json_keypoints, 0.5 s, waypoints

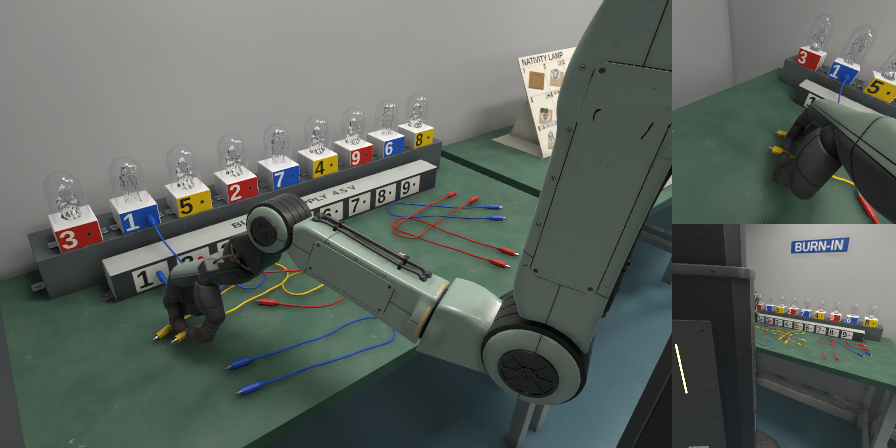R 566 8 21, 11 34 -94, 95 -31 0, 0, tips 23 42 128, 25 65 131, 8 54 76, -13 50 68. Base. Camera 136 427 554, 34 -79 -51, -92 -39 0
{"arm": {"points": [553.8, -32.4, 133.4, 556.9, 11.3, 21.2, 576.0, 5.1, 21.1], "thumb": [22.9, 42.0, 128.1], "index": [24.9, 65.0, 130.5], "middle": [8.4, 54.0, 75.8], "ring": [-13.5, 50.5, 67.9]}, "base": [0.0, 0.0, 0.000]}

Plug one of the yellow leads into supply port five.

{"arm": {"points": [509.6, -108.7, 171.7, 531.5, -72.4, 59.0, 545.5, -86.7, 58.9], "thumb": [23.8, 57.7, 120.4], "index": [27.8, 51.1, 121.7], "middle": [8.4, 54.7, 75.6], "ring": [-13.5, 52.0, 67.2]}, "base": [0.2, 0.0, 0.000]}
